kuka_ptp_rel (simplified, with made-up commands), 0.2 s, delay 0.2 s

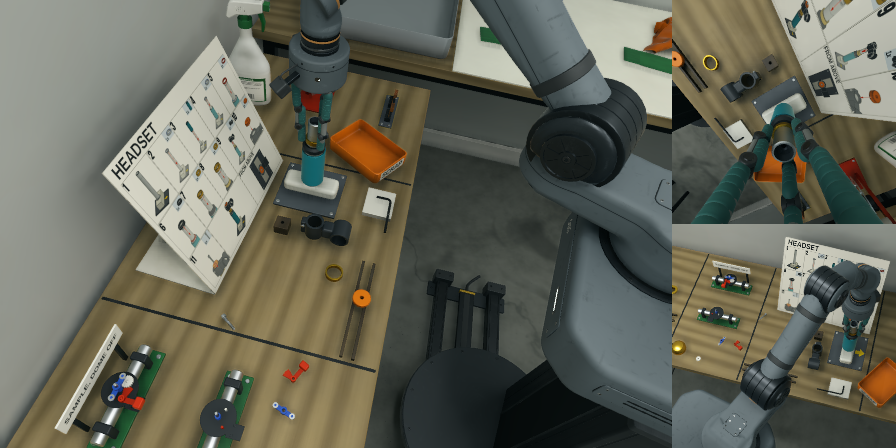R joints 11 3 46 92 -13 49 39, 614 -134 169, 0 0 -100, 91 41 0, 34. Torso joints 815. Base. Camera 341 475 792, 19 -56 -81, -90 -42 8

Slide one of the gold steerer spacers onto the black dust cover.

PTP_REL {A1 0.00, A2 -0.02, A3 0.18, A4 -0.16, A5 0.00, A6 0.00, A7 0.02}
GRIP(28.8)
